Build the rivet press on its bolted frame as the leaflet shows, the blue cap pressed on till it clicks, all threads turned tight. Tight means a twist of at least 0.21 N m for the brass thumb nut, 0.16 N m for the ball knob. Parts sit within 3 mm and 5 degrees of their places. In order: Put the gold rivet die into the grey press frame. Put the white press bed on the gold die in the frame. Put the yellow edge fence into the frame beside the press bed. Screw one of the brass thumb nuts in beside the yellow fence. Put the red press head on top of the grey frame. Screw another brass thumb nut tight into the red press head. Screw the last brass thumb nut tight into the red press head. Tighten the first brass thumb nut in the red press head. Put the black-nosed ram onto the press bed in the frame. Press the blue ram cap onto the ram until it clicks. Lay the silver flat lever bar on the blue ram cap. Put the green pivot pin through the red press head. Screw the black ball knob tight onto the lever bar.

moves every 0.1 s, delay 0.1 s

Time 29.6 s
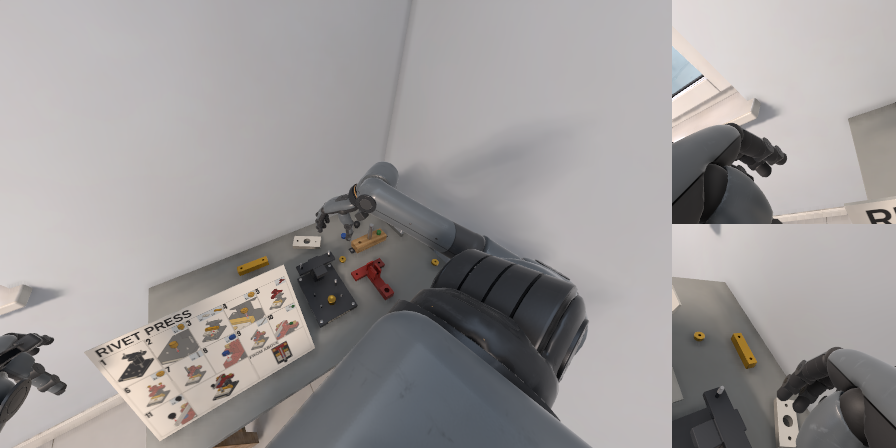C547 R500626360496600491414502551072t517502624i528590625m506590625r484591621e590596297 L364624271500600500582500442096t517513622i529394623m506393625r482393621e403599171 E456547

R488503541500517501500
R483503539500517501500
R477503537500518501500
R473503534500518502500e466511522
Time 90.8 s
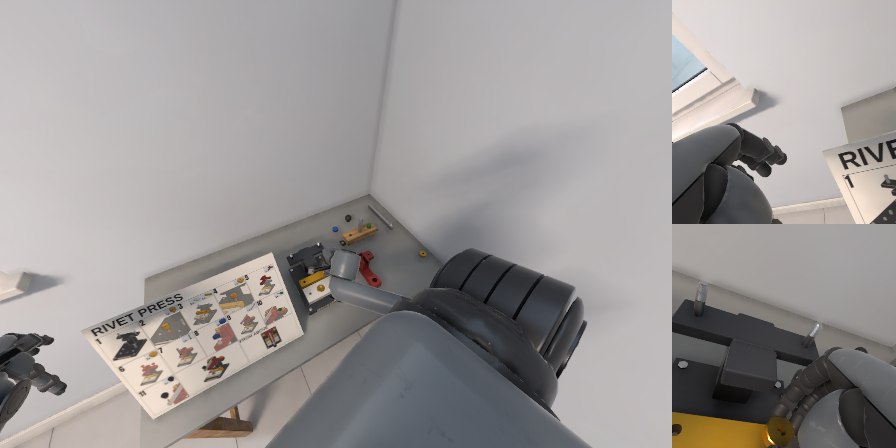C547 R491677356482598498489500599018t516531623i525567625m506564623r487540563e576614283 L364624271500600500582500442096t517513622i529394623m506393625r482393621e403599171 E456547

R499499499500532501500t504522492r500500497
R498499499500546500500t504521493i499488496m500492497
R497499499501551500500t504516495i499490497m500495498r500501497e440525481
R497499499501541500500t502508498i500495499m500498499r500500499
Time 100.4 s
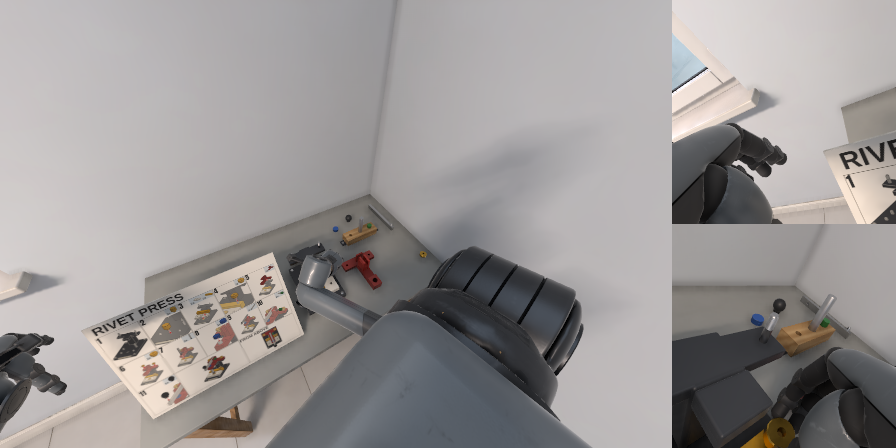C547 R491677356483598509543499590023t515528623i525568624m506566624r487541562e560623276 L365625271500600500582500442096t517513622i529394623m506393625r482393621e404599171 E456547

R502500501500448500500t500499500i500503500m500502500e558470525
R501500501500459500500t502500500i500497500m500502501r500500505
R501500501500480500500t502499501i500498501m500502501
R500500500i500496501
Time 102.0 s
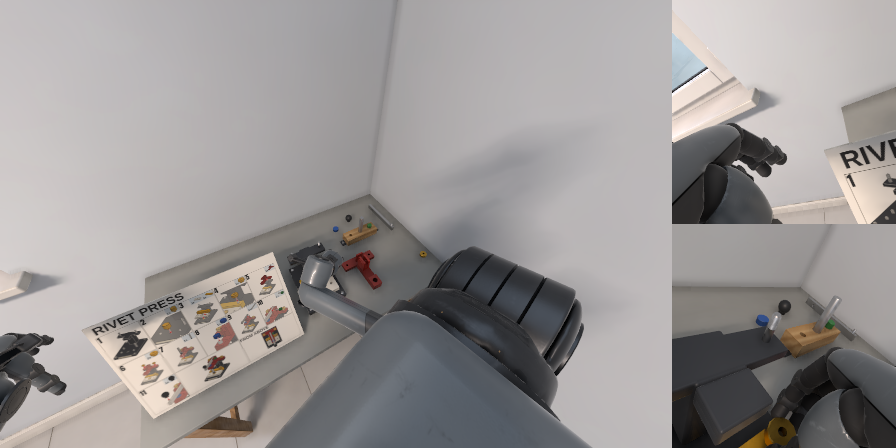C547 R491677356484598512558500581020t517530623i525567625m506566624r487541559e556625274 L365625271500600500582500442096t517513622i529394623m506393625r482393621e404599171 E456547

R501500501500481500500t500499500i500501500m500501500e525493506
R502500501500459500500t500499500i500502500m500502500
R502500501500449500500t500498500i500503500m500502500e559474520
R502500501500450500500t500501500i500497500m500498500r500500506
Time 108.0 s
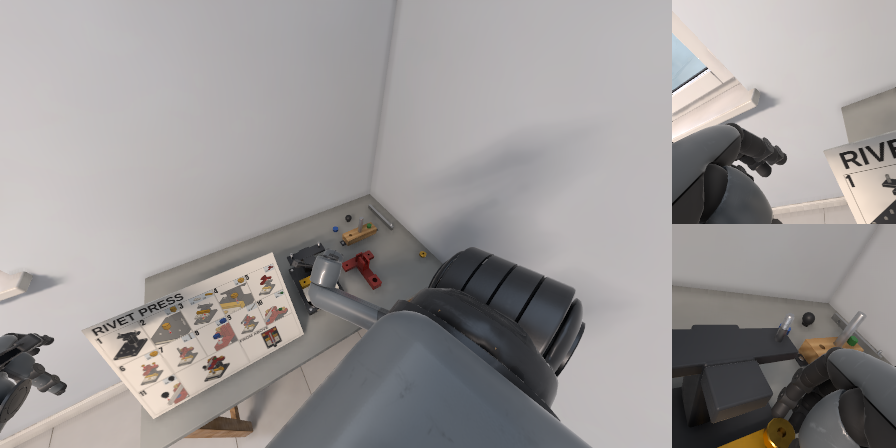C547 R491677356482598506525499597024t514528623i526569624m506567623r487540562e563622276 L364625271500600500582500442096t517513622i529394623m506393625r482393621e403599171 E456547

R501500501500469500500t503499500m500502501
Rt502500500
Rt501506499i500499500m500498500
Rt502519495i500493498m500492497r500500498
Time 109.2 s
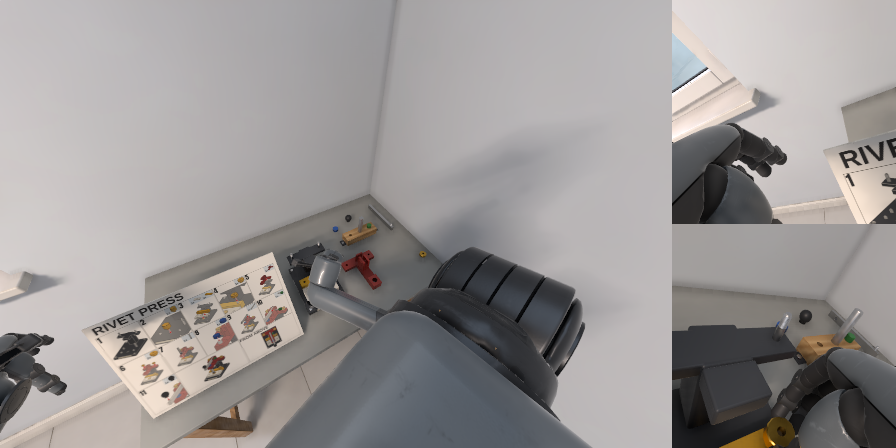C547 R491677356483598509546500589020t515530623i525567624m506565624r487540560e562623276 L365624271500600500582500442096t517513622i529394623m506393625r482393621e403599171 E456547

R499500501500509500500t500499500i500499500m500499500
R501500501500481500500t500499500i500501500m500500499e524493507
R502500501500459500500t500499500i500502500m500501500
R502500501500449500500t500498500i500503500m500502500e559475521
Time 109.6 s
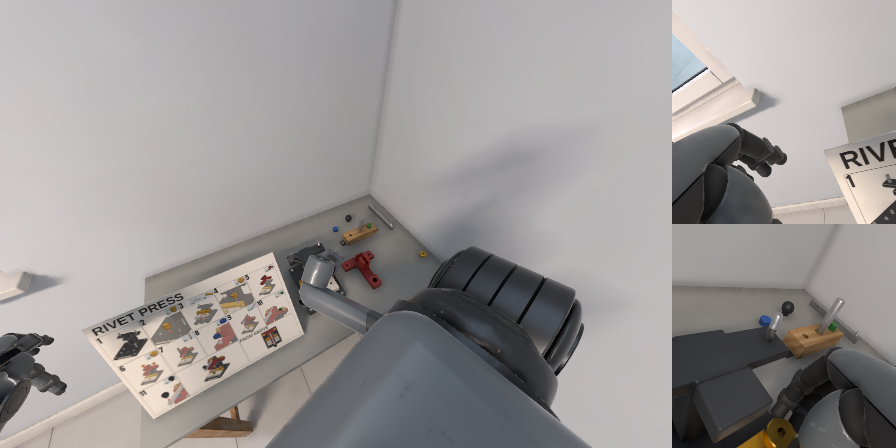C547 R491677356483598509543500590023t515528623i525568625m506566624r487540562e556625274 L365625271500600500582500442096t517513622i529394623m506393625r482393621e404599171 E456547

R501500501500451500500t502500500i500496500r500500505
R501500501500470500500t503509498i500495499m500497499r500500504
Rt503519495i499490498m500492498r500500501
Rt503524492i499488496m500489496r500500497
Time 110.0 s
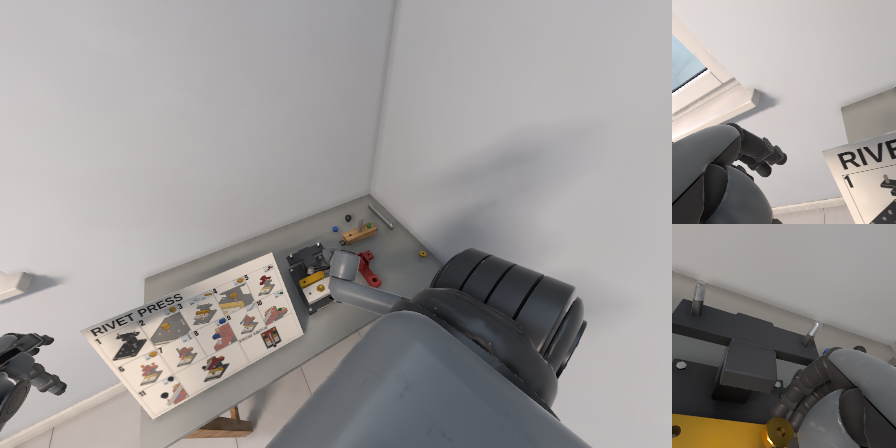C547 R491677356481598498489500599022t516529623i525568625m506566624r487540565e576615282 L364624271500600500582500442096t517513622i529394623m506393625r482393621e403599170 E456547

R499499500500504500500t503521493m500492497
R499499500500521501500t502515496i499490497m500494498r500500497e479514486
R498499499500540501500r500500497
R498499499501550500500t504516495e444527478
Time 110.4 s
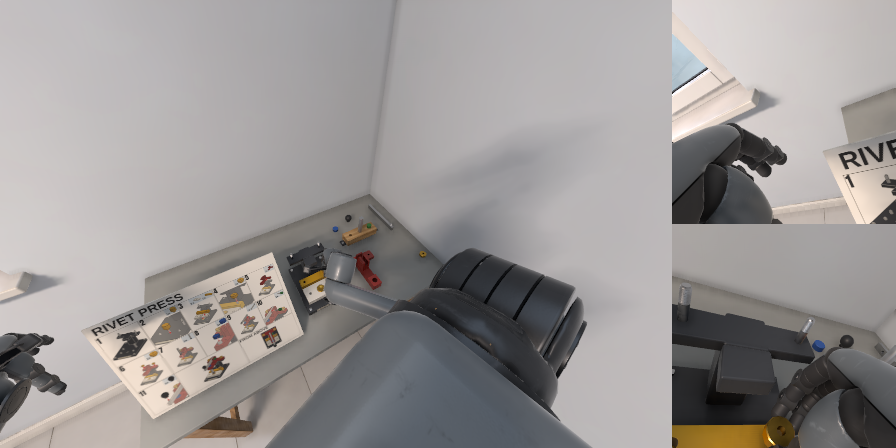C547 R491677356480598502510500599019t515530623i525567624m506564623r487540562e573617280 L364624271500600500582500442096t517513622i529394623m506393625r482393621e403599171 E456547

R497499499501548499500t503512497i499493499m500496499
R498499500501531500500t501504499i500498499m500499499r500500501
R499499501500509500500t500499500i500501500m500500499
R500500502500482500500t501498500m500501500
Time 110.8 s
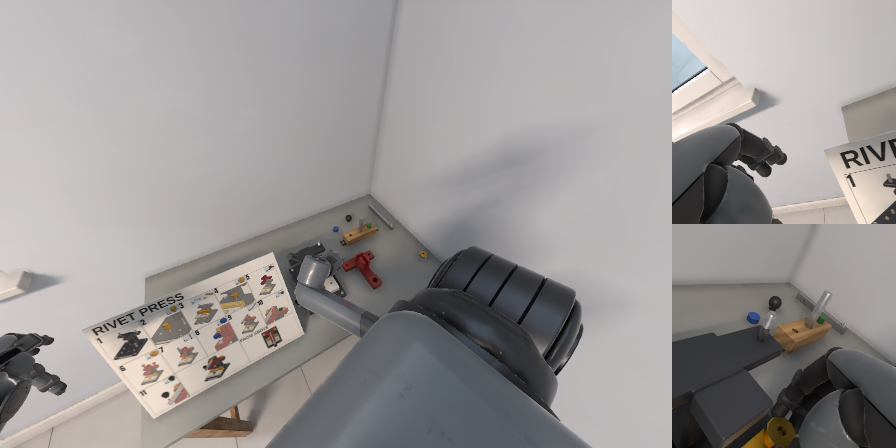C547 R492677356485598512560499580021t514530623i525568625m506566624r487540560e553625273 L365625271501600500582500442096t517513622i529394623m506393625r482393621e404599171 E456547

R501500502500460500500t501498500i500502500m500501500r500500501e548484512
R502500501500449500500t501498500i500503500m500502500
R502500501500450500500t502500500i500497500m500502501r500500506
R501499501500469500500t502506499m500499500r500500505
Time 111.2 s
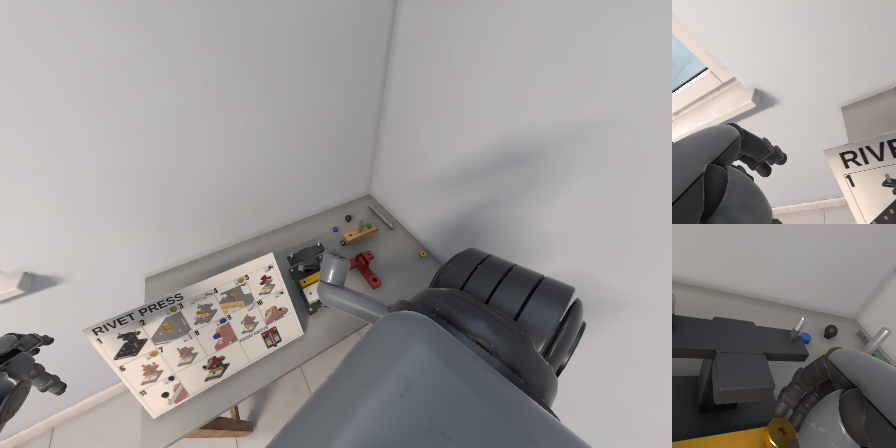C547 R491677356481598502506499600026t515527623i526570625m506567624r487540562e568620278 L364625271500600500582500442096t517513622i529394623m506393625r482393621e403599171 E456547

R500499500t503520495i499490498m500491498r500500502
Rt504531488i499485495m500485494r500500497
R500499499500504500500t504528489m500488495r500500497e498502499
R499499500500522500500t503521493i499488497m500491497r500500497e480515487
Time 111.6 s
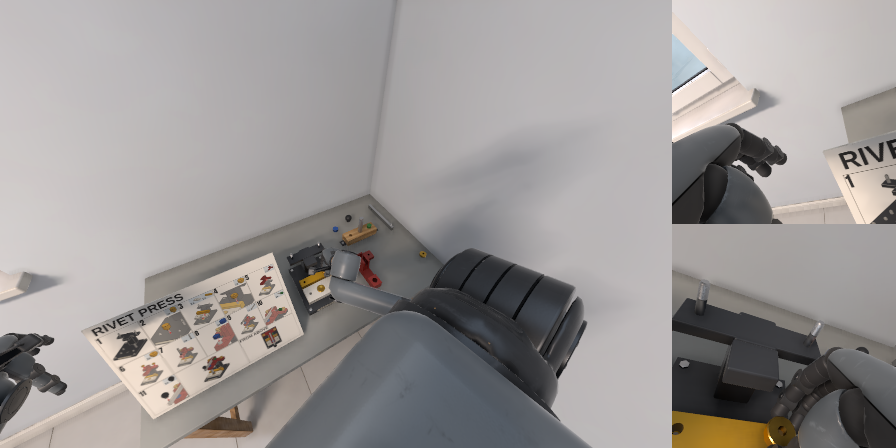C547 R491677356481598498489499599019t516531623i525567624m506565624r487540564e576615282 L365625271500600500582500442096t517513622i529394623m506393625r482393621e404599171 E456547

R499499500500541501500t503517495i499490497m500492497r500500497
R499499500500550500500t503516495m500493498
R498499499501548499500t502513496i499493498m500495498e443520487
R498499499501531499500t501505499i500498500m500498500r500500501
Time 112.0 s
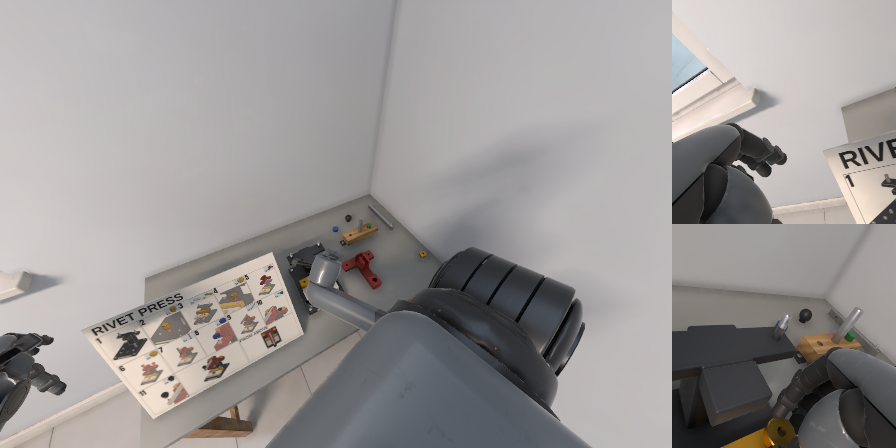C547 R491677356483598509546500589019t516530623i525567624m506565624r487540561e561623275 L365624271500600500582500442096t517513622i529394623m506393625r482393621e403599171 E456547

R499499501500509500500t500499500i500501500m500501500r500500502e494501505
R501499501500481500500i500501500
R502500502500459500500t501498500i500502500m500501500e551482513
R502500501500449500500t500499500i500503500m500502500
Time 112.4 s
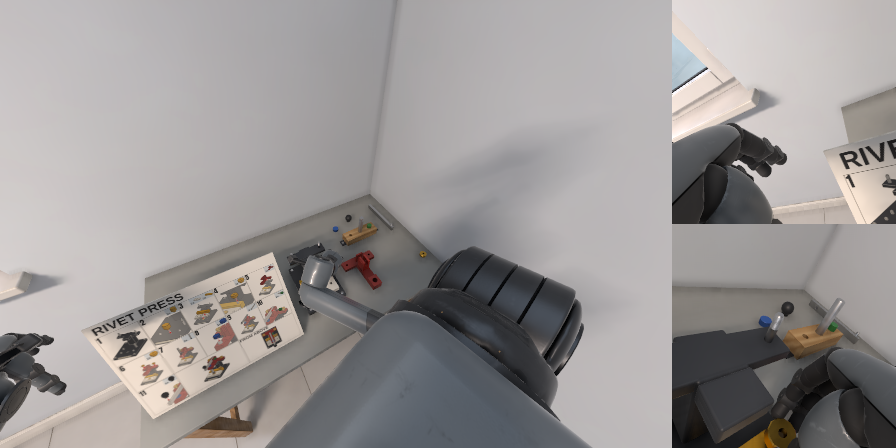C547 R491677356483598509544499590023t516528623i525568625m506567624r487540562e557624275 L365624271500600500582500442096t517513622i529394623m506393625r482393621e403599171 E456547

R502500501500451500500t501500500i500497500m500501500r500500504e554469527
R501500501500469500500t501506499m500498499
Rt503518495i499491498m500491497r500501501
Rt504530489i499486496m500486495r500500497
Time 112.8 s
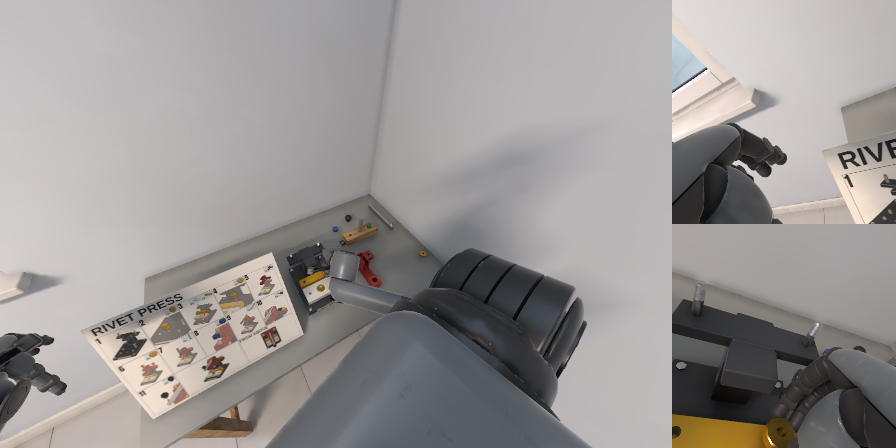C547 R491677356481598499489499599023t516528623i525567625m506567624r487540566e576614284 L364624271500600500582500442096t517513622i529394623m506393625r482393621e403599170 E456547

R500499499500504500500t504531488i499485495m500487495r500500497
R500499500500521500500t503526490i499487496m500489496r500500497
R499500500500540501500t502518494i499490497m500492497r500500497
R499499499500550500500t502516495i499492498m500494498e445527477
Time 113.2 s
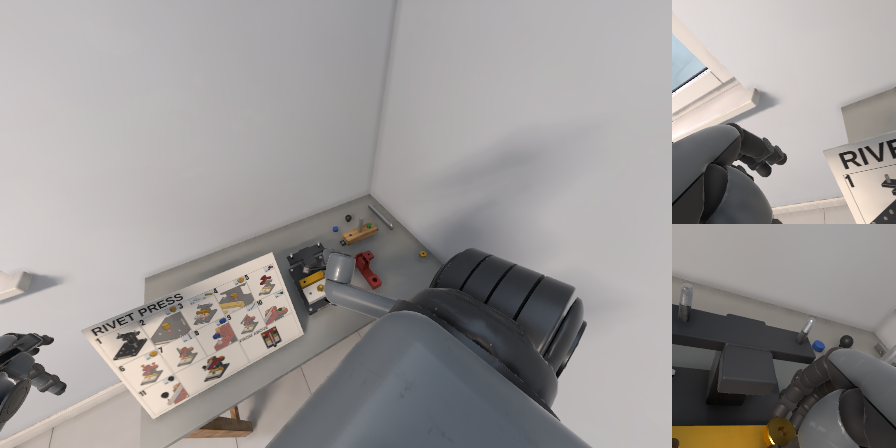C547 R491677356481598502510500599019t516530623i525566624m506564623r487540562e573616281 L364624271500600500582500442096t517513622i529394623m506393625r482393621e403599171 E456547

R498499499500548500500t502512497i500494499m500496499
R499499500500531499500t501504499i500498499m500498499r500500501
R500499500500508499500t501500500i500501500m500500499
R501500501500481500500t501499500
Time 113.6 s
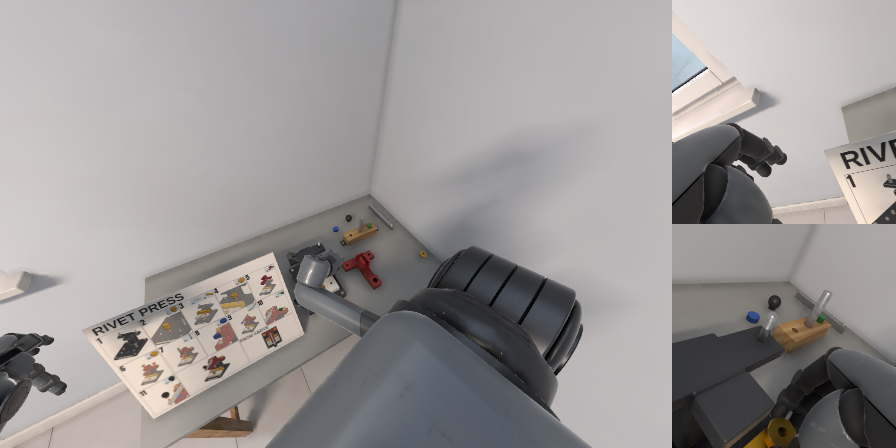C547 R491677356485598512561500579021t515529623i525567625m506566624r487540561e553625274 L365625271500600500582500442096t517513622i529394623m506393625r482393621e404599171 E456547

R502500501500459500500t501499500i500502500m500501500r500500501e550484511
R502500501500449500500t500498500i500502500m500502500
R502500501500450500500t501500500i500497500m500503501r500500505e554469528
R501500501500469501500t501507499m500499501
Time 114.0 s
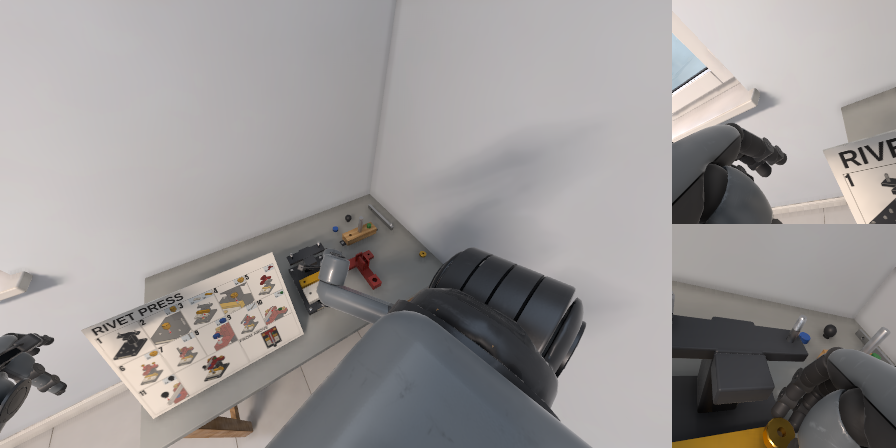C547 R491677356481598502507499600025t516527623i526569625m506567623r487540562e568619279 L364624271500600500582500442096t517513622i529394623m506393625r482393621e403599171 E456547

R500500500500489501500t503520494i499490497m500492498r500500501
Rt504533487i499485495m500485494r500500497
R499499499500504500500t504533487i499484495r500500497
R499499500500522500500t504529489m500489496r500500497
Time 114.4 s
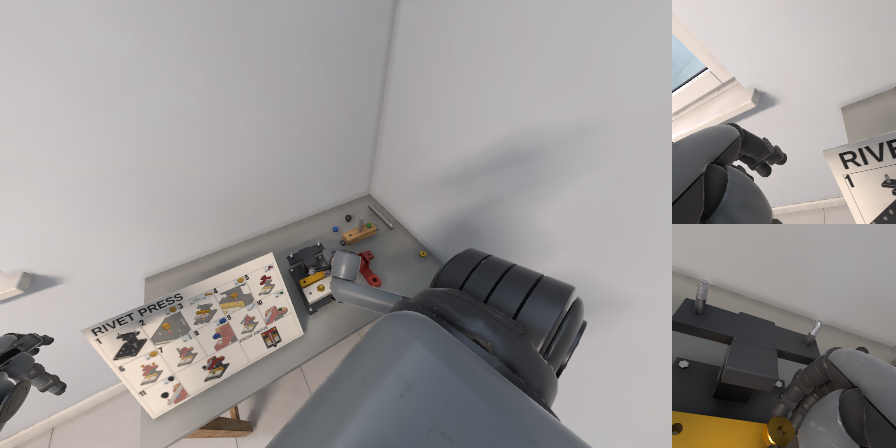C547 R491677356481598499489499599019t516530623i525567624m506564623r487540563e577614284 L365624271500600500582500442096t517513622i529394623m506393625r482393621e403599171 E456547

R499499500500540500500t504526491i499485496m500490497r500500497e458526476
R498499499500549500500t505523492i499489497m500492498
R498499499500548500500t504516495i499492498m500495498
R498499500501531500500t501506499i500497499m500498499r500500501
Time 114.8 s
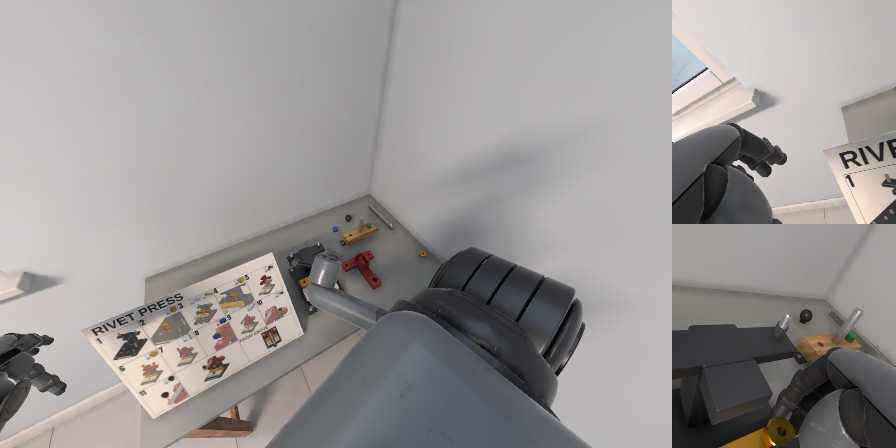C547 R491677356483598509545500589019t515530623i525567625m506565624r487540560e562623276 L364624271500600500582500442096t517513622i529394623m506393625r482393621e403599171 E456547

R499500500501509499500t500499500i500501500m500500499r500500502
R501500501500482500500i500501500m500500499e524493507
R502500502499460500500t501498500i500502500m500501500
R502500501500449500500t500498500i500502500m500502500
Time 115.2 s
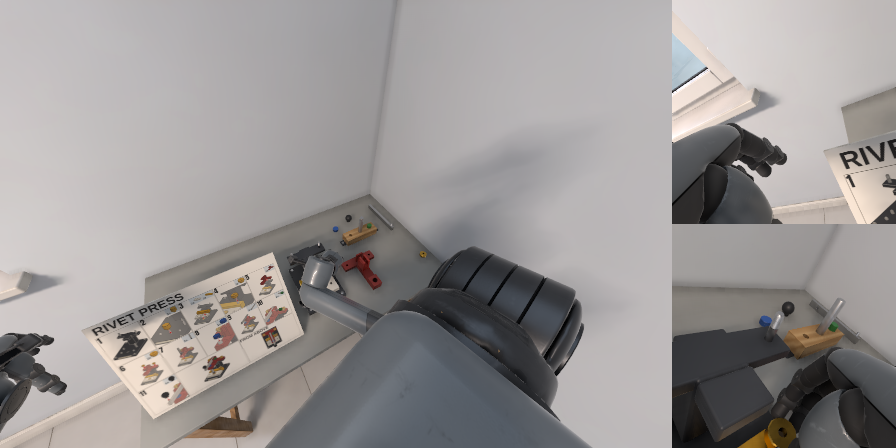C547 R491677356483598509544500590023t515528623i525568625m506566623r487540562e557624275 L365625271500600500582500442096t517513622i529394623m506393625r482393621e404599171 E456547

R502500501500450500500t502501500i500497500m500502501r500500505e554470527
R501499501500469500500t502506499i500496499m500499500r500500504
Rt503518495i499491498m500493498r500500501
R499500499t504529489i499486495m500487495r500500497
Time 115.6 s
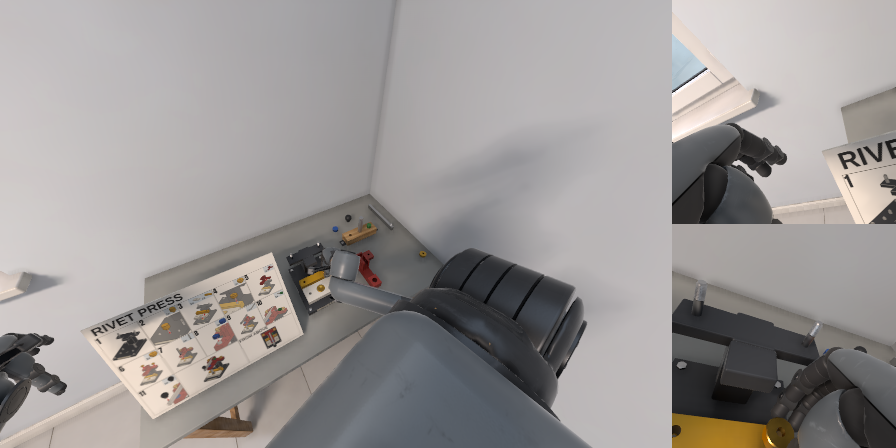C547 R491677356481598498489499599023t516528623i525567625m506567624r487540566e576614283 L364624271500600500582500442096t517513622i529394623m506393625r482393621e403599170 E456547

Rt504530488i499485495m500488495
Rt504527490m500490496r500500497
Rt505524492i499486496m500491497r500500497
R499499500500504500500t505522493i499487497m500492498
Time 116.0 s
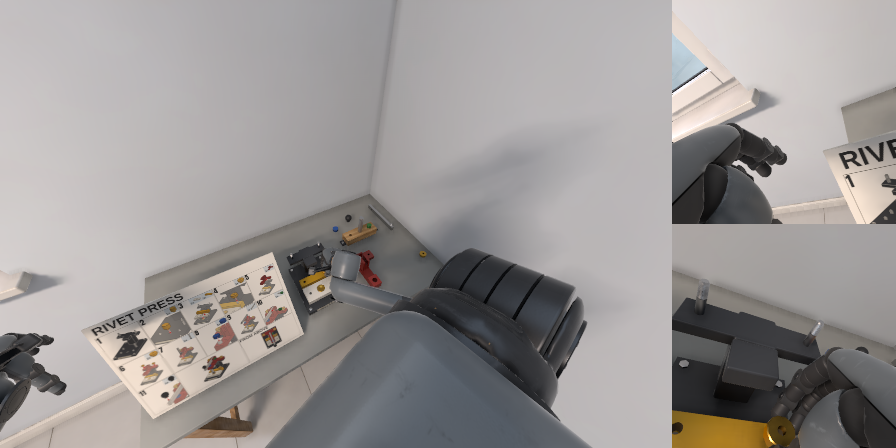C547 R491677356481598498489499599018t515531623i525567624m506564623r487540562e577614283 L364624271500600500582500442096t517513622i529394623m506393625r482393621e403599171 E456547

R499499500500521500500t505520494i499489497m500493498r500500497
R498500500500540500500t504517495i499491498m500494498e458526476
R498500499500550500500t504514496i499493498m500497499r500501498
R498500499501549500500t502509498i500495499m500498499
